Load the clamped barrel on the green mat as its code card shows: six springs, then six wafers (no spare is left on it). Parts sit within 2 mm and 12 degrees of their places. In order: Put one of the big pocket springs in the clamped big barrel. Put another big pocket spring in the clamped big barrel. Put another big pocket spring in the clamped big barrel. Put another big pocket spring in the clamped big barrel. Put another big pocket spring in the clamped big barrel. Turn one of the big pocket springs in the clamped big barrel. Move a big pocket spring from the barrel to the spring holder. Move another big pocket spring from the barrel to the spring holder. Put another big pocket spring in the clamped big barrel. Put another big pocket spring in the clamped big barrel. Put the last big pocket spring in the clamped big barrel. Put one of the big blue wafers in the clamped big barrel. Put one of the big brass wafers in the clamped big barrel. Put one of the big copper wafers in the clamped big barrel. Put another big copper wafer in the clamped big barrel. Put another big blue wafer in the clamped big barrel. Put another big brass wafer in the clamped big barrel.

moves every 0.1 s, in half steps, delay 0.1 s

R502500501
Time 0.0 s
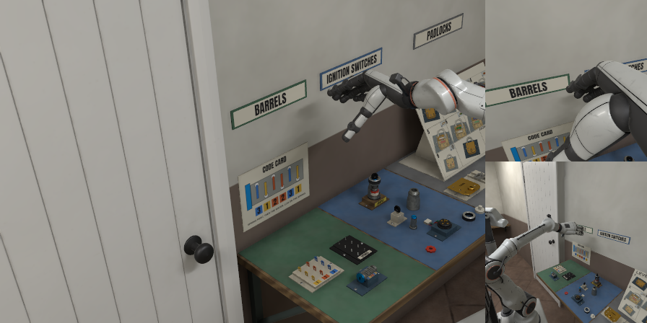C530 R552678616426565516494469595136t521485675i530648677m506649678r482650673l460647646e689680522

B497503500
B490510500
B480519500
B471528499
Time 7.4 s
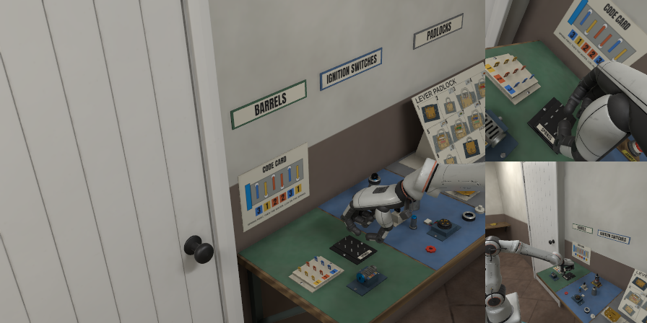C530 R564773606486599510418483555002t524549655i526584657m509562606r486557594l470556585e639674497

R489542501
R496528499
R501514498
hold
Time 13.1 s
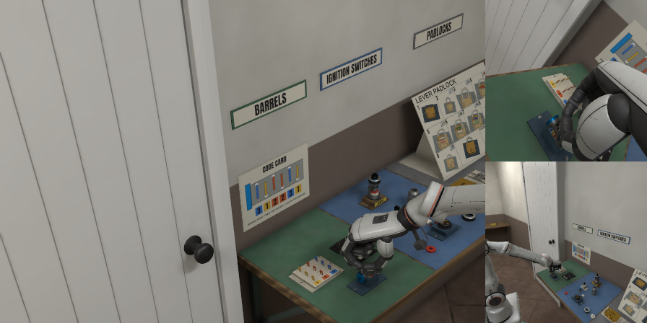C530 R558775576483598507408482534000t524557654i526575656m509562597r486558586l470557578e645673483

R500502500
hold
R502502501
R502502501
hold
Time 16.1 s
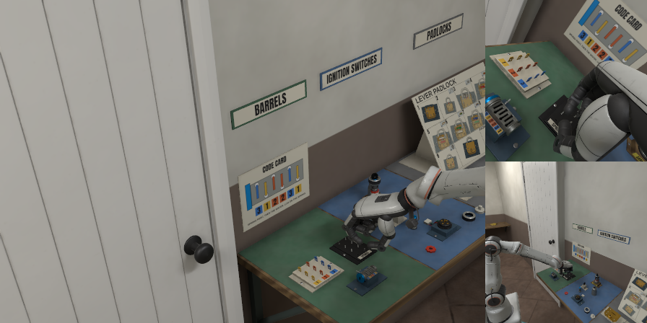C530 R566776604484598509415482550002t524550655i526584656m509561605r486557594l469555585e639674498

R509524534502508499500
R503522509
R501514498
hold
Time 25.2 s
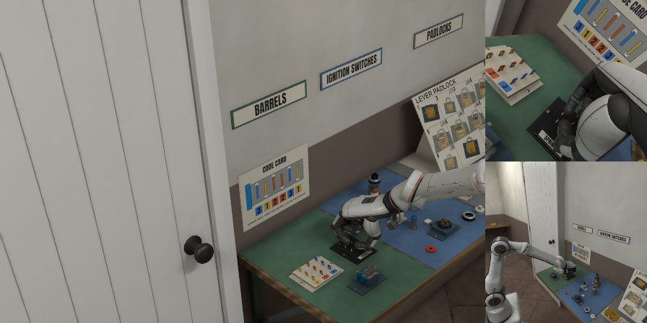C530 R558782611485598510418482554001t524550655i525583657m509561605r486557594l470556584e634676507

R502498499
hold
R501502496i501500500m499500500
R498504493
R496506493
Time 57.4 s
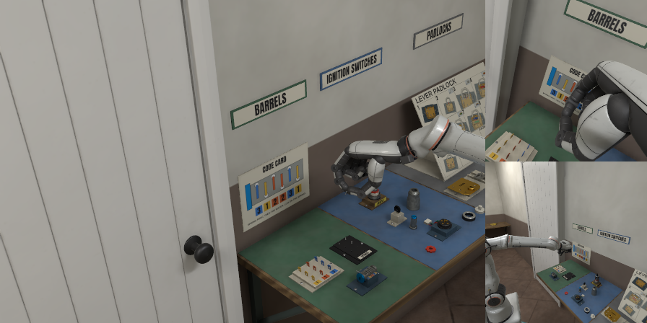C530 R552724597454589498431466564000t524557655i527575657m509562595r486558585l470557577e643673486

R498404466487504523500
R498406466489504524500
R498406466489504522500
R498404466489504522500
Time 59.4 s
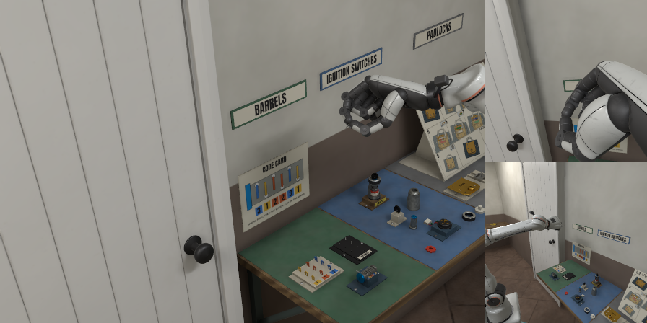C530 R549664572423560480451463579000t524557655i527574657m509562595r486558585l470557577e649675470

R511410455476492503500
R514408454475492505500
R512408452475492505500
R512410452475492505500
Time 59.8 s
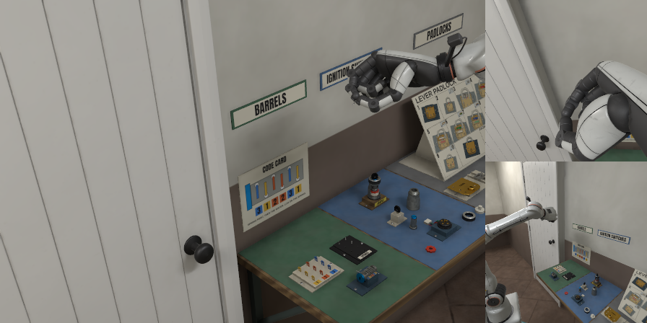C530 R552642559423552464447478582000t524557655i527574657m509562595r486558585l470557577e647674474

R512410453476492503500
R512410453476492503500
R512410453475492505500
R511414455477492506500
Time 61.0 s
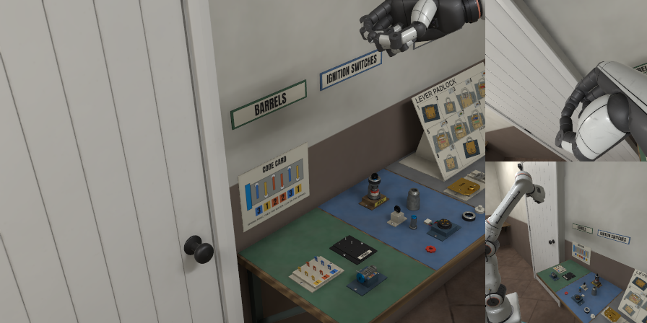C530 R556605539425532442440502580000t524557655i527574657m509562595r486558585l470557577e642673493

R504498501503498505500
R506498502508496509500
R510498503514496515500
R509500505517496520500
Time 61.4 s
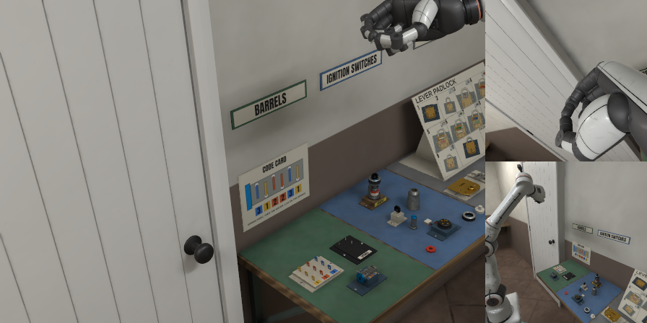C530 R557605539425531442438496578000t524557655i527574657m509562595r486558585l470557577e642673491

R511500505520494523500
R511498505524492524500
R512498508526492525500
R511498505524492524500
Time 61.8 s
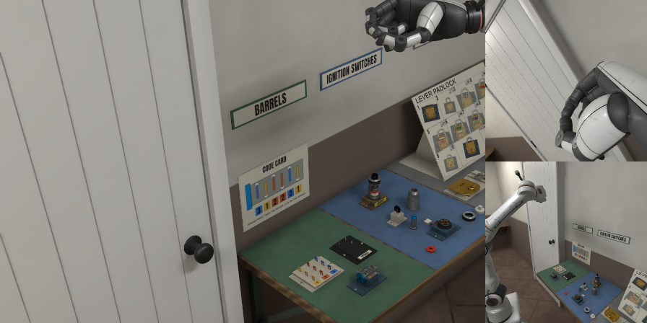C530 R559604540423528443437468571000t524557655i527574657m509562595r486558585l470557577e644673482

R511500505524492526500
R511500505524492526500
R512500508524492526500
R510498507524492524500
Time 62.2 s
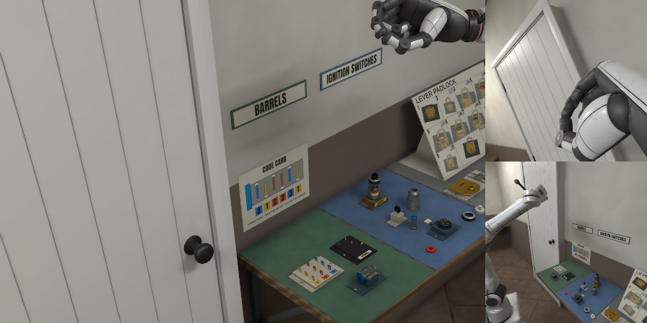C530 R561604541421525443440447560000t524557655i527574657m509562595r486558585l470557577e644673480

R510498507524492524500
R511498505524490526500
R510500507524490526500
R511498505525490526500
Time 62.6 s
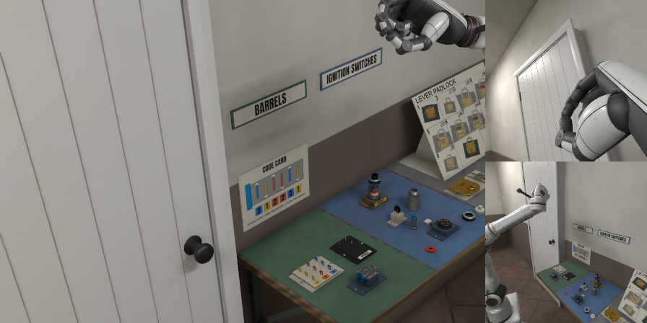C530 R563603543421520443450424542000t524557655i527574657m509562595r486558585l470557577e644673483

R511498505524492524500
R510500507524492524500
R509498505523492521500
R507498504518492518500
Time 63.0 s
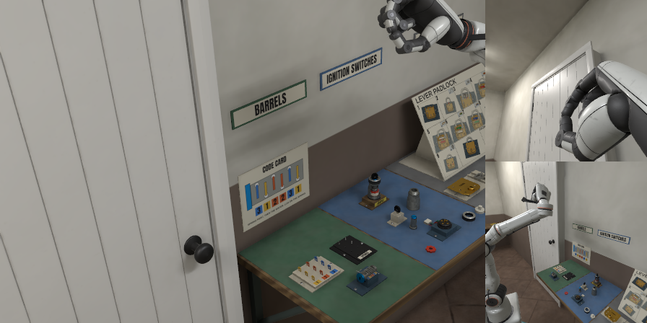C530 R565603544420518442462411525000t524557655i527574657m509562595r486558585l470557577e643673487

R506498502512494514500
R503500503508496509500
hold
hold
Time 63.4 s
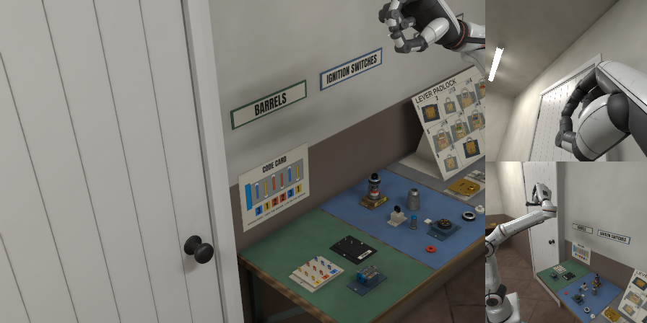C530 R566603545421516441469406516000t524557655i527574657m509562595r486558585l470557577e642673492

R502498499500498500500
hold
hold
R502514501501502496500
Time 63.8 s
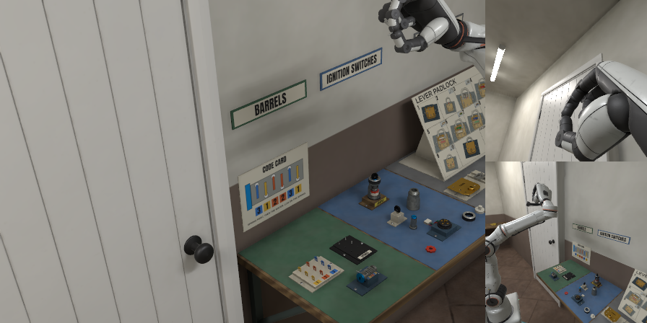C530 R566603545421516440469406515000t524557655i527574657m509562595r486558585l470557577e642673493

R503532503502506492500
R502552509502508486500
R501568511503508482500
R502584515504510478500
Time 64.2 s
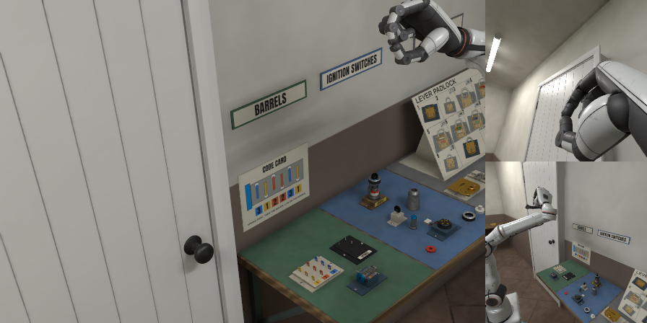C530 R566612547420522444463408516000t524557655i527574657m509562595r486558585l470557577e643673489

R501592517506512475500
R501594517506512473500
R501596517506512473500
R501596517506512473500
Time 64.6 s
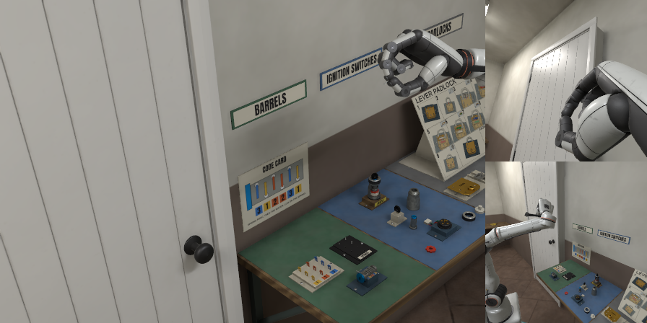C530 R566633551420537453450416519000t524557655i527574657m509562595r486558585l470557577e644673483

R499596516506512473500
R499596518504512472500
R499596518504512472500
R499596516506514473500
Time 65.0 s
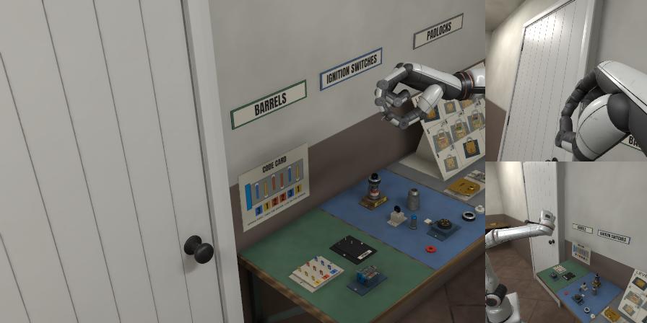C530 R565656555424553462436426523000t524557655i527574657m509562595r486558585l470557577e644673478

R499596516506514473500
R499594516506512473500
R499598518506512473500
R497596518506514473500
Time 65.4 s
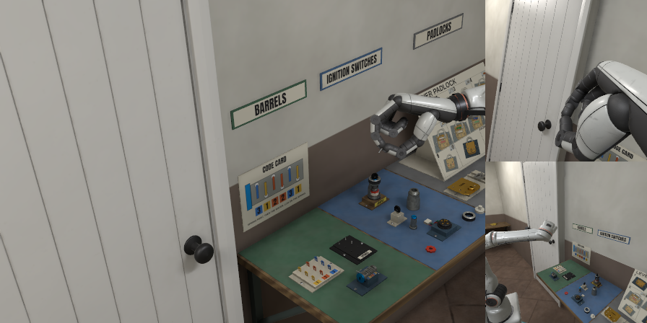C530 R565678560433568471426439528000t524557655i527574657m509562595r486558585l470557577e645674474

R497596518506514473500
R497598518506514473500
R497596518506514475500
R497596516506514475500
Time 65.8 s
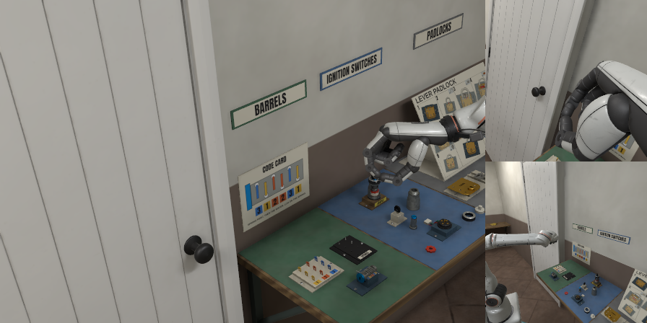C530 R565701565445581479418454534000t524557655i527574657m509562595r486558585l470557577e646674471

R497598516506514475500
R497598518506514475500
R496598520506514475500
R497596518506514475500
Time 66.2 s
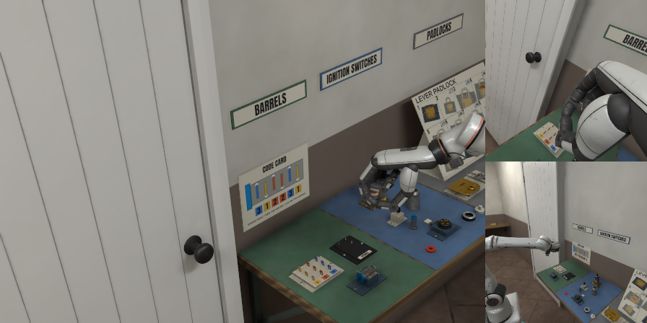C530 R565723569460591486415469542000t524557655i527574657m509562595r486558585l470557577e648675469

R497598518507514475500
R495600515507514477500
R495600515506514479500
R496598513506512481500
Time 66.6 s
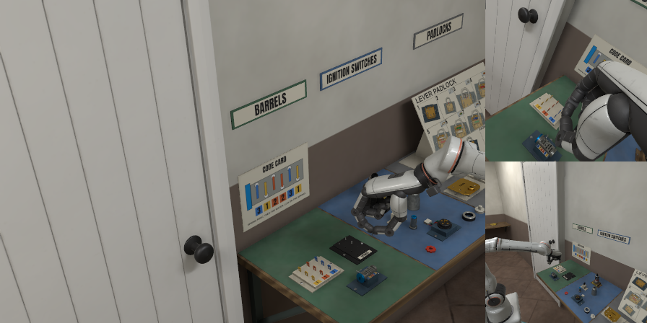C530 R565746573477597492415484549000t524557655i527574657m509562595r486558585l470557577e649674472

R497596511505510485500
R498586508503506490500
R499572504504504495500
R501550502
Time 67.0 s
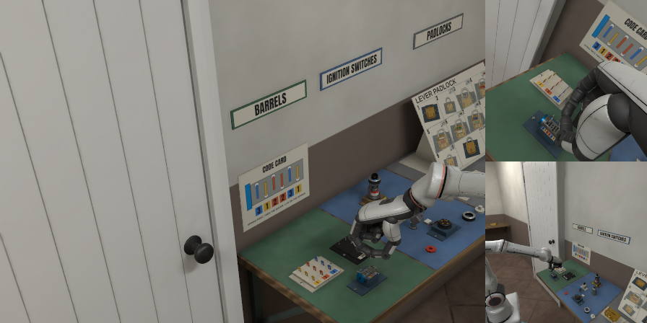C530 R564768576487599495416492554000t524557655i527574657m509562595r486558585l470557577e647673479

R502534499
R500522500
R501516498
R500508500500500500500
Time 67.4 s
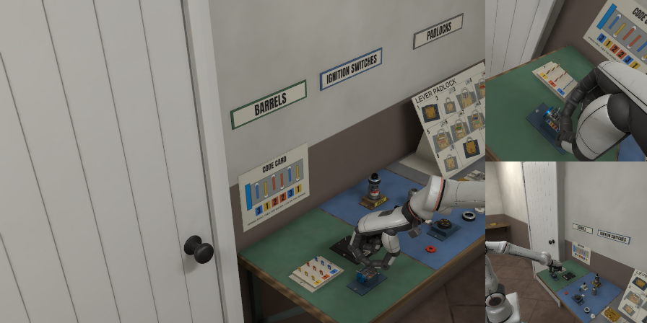C530 R564774576487599496417491555000t524557655i527574657m509562595r486558585l470557577e646673480

hold
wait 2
R502500499
R502502499
hold
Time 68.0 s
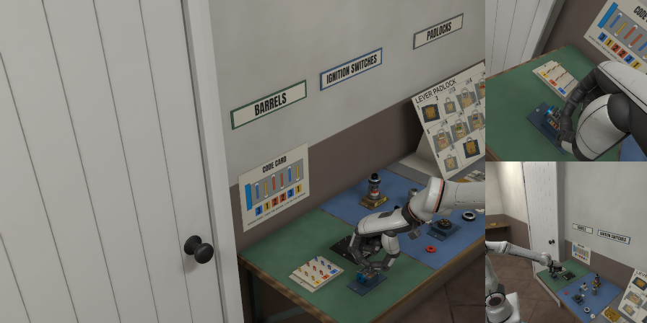C530 R564775576487599496417491555000t524557655i527574657m509562595r486558585l470557577e646673481

R502502501
R502502501
R501502498
R501502498
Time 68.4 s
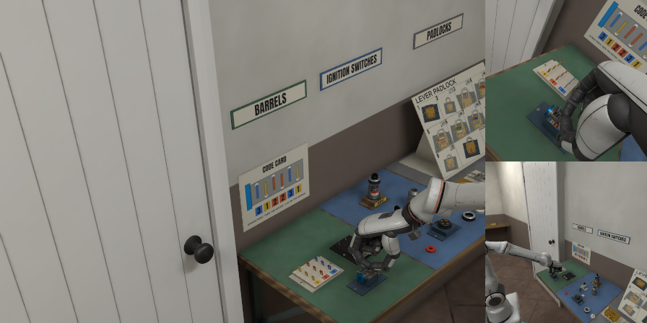C530 R564775576487599496417491555000t524557655i527574657m509562595r486558585l470557577e646673481

R502502501
R502504501
R500504500
R501504498
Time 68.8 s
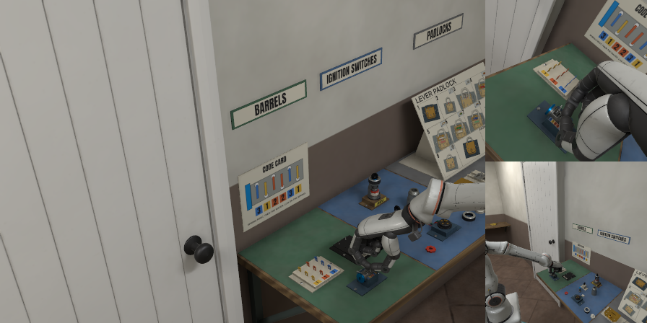C530 R564776576487599496417491555000t524557655i527574657m509562595r486558585l470557577e646673481

hold
R502502501
hold
hold
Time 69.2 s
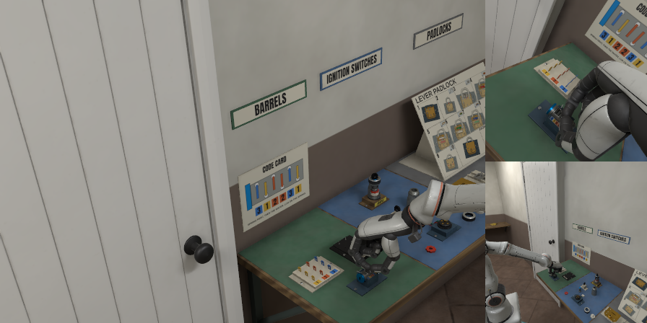C530 R564777576487599496417491555000t524557655i527574657m509562595r486558585l470557577e646673482

hold
Rt500501499i499500499m500500503r500500503l500500502
Rt500499500i499501500m500498505r500498504l500500504
Rt500494500i499506500m500498506r500498505
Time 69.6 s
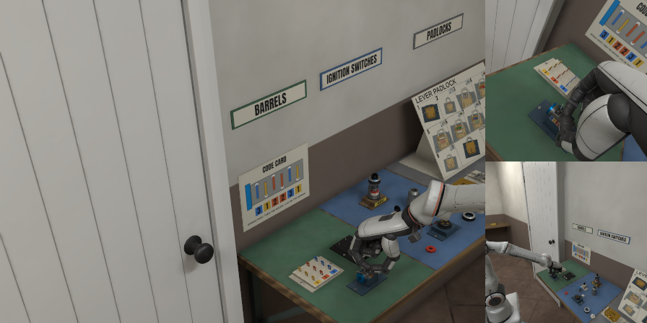C530 R564777576487599495417491555000t524557655i527575657m509562596r486558586l469557578e646673482

Rt500493500i499508500m500499505r500499504
Rr500500503l500500502
Rm499501503r500500502
Rr500501502l500499502
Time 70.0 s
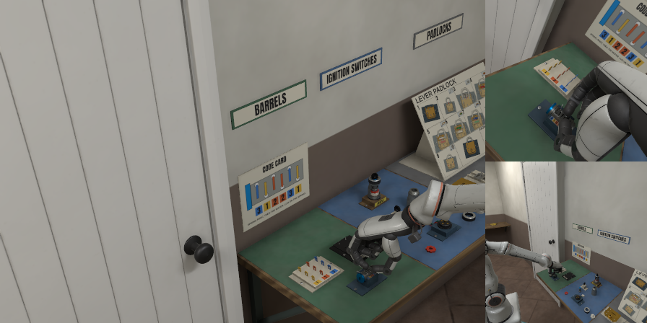C530 R564777576487599496417491555000t524550655i526583657m510560603r486557592l469557582e646673482

Rm499501502
R501490498t500502500i500499500m500501501l501499502
R501478498500502500500t500504499i500497499m500501498r499500498l501499499
R500476500502506501500t500501500i500499500m500500501r499500500l501499501
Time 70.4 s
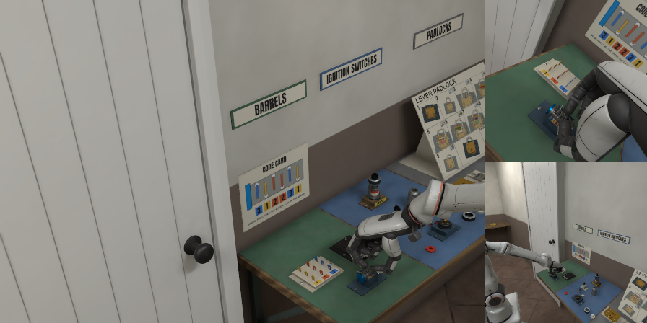C530 R564776576487599496417491555001t524551655i525584657m509561605r486557594l470556584e646673481

R501488498502512499500t500502499i500497498m500500499r500500499l500500499
R499496496503520497500t500501500i500498500m500500502r500500501l500500501
R497500495505522497500i500498499m500501500
R499498496506522500500t500501500i500498500m500501497r500501497l501500497
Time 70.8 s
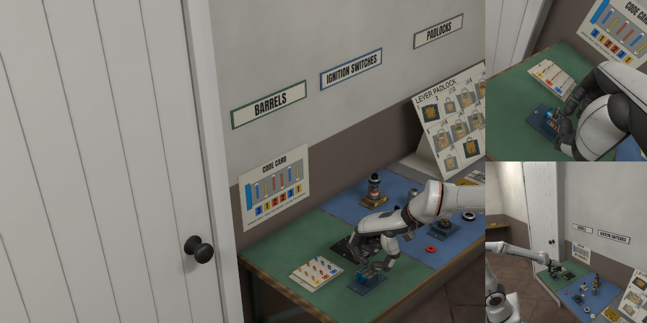C530 R564773576488599499424492564000t524553654i526581656m509561604r486557593l469556584e648674477

R499500496504522499500i500499500m500500501r500500501l501500501
R497500495505520497500i501498500m499500501r500500499l501500500
R497500497505518497500t500500501i501500501m499500503r500500502l500500502
R499498498502516499500r500500501
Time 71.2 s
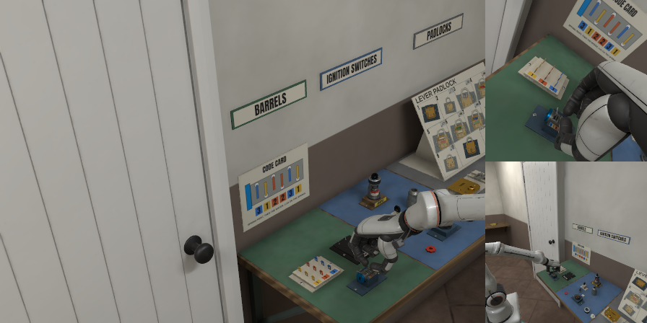C530 R563774575490599505436490576000t524553654i527580657m508562604r486557593l470556584e653674474

R499498498502516499500i499500500m500500501
R497500497502514499500
R497500497502514499500
R499500496502516499500
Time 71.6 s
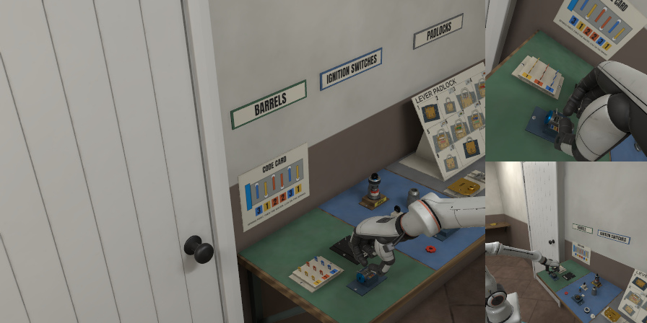C530 R563774575491599507445489583000t524553655i526580657m508561605r486557594l470556584e654675474

R499500496504516499500
R499500498504518499500i501500500
R499500498502518499500
R499500498503518497500
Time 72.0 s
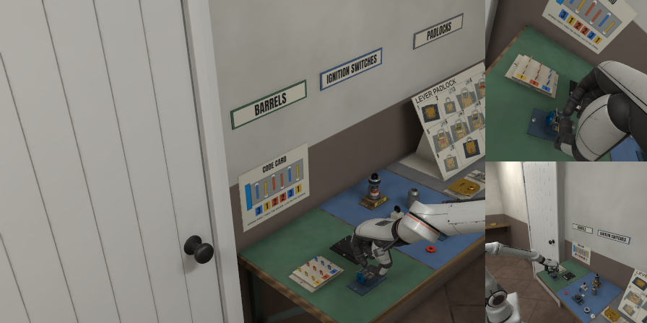C530 R563774574493599511455487588000t524553655i526581657m508562605r486557594l470556584e656675474

R499502498503516497500
R498506499502510499500
R498512499502504501500i499500500
R499514498
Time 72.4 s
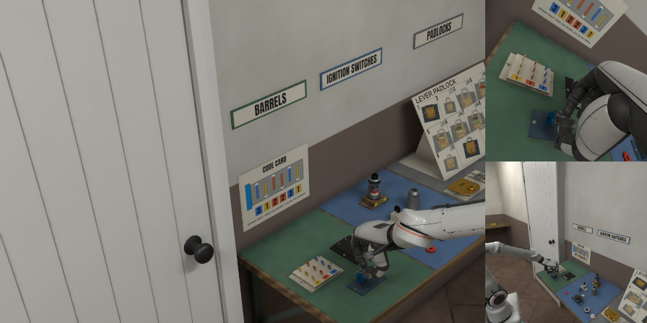C530 R562775574495599513464486592000t524553655i527581657m508562605r486557594l470556584e655674477

hold
hold
hold
R502502501
R502506501
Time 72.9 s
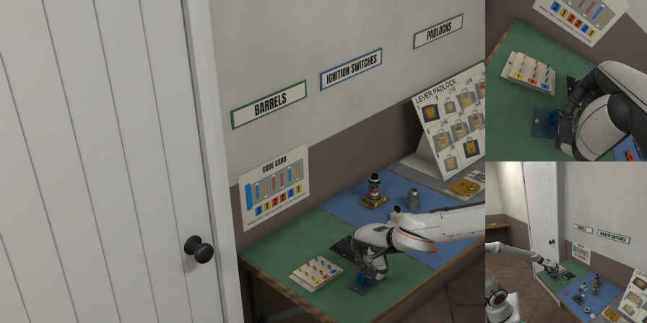C530 R562776574495599514464486592000t524553655i526581657m508562605r486557594l470556584e655674477

R502508501
R502506501
hold
hold
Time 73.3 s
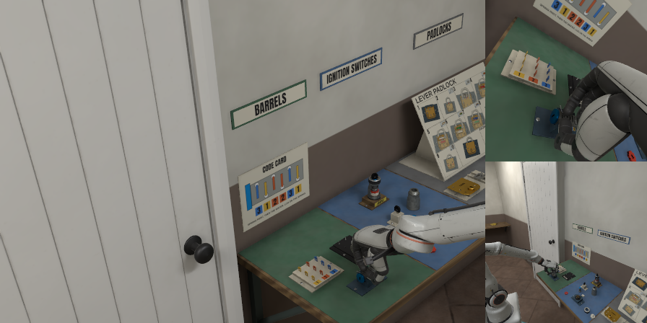C530 R562778574495599513464486592000t524553655i526581657m508562605r486557594l470556584e654674477

Ri501497500
Ri501495500
Ri501495500
Rt500501499i500499499
Rt500504498i499498498m500500497r500500497l501500498
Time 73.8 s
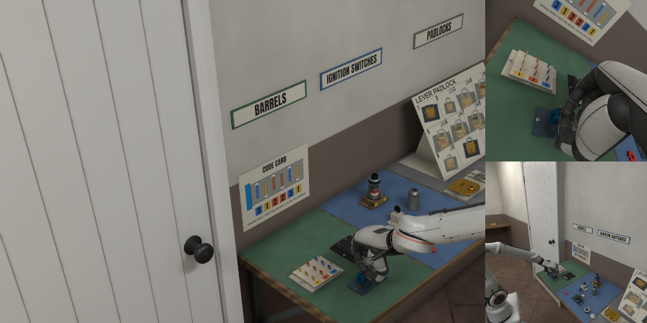C530 R562778574495599514464486592000t524553655i527576657m508562605r486557594l470556584e654674477

Rm501500495r500500496l501500496
Rr500500496
Ri500499500m500500495r500500496l500501496
Rt501503500m500500496r500500496l500501497
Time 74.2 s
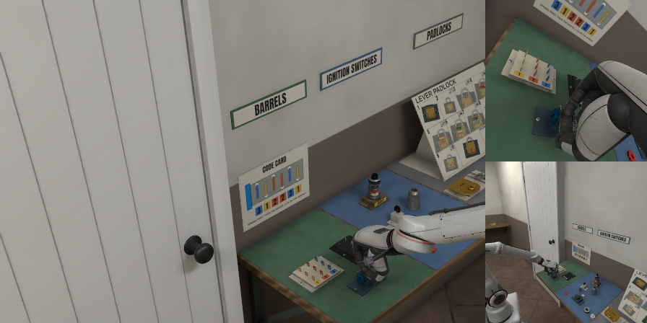C530 R562778574495599514464486592000t524555654i527575655m509562600r486557590l470556581e654674477

Rm500500496r500501496l500501497
R501500502t501502500m500501497
R503500505t501502499r499502498l500501498
R506500508r499502498
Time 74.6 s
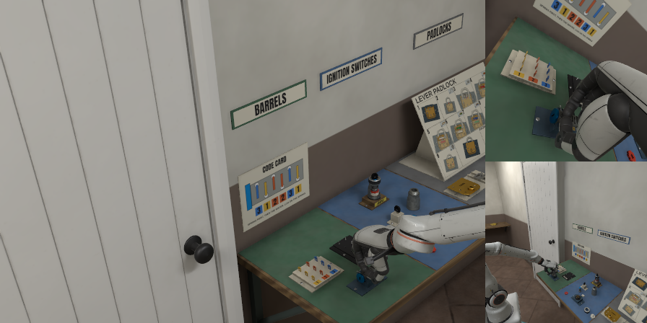C530 R562778574495599514464486592000t525555654i527575656m509562595r486558585l469557577e654674477

R505500510m500500499
R505500510t500502499
R506498508500502500500l501500500
R505498506
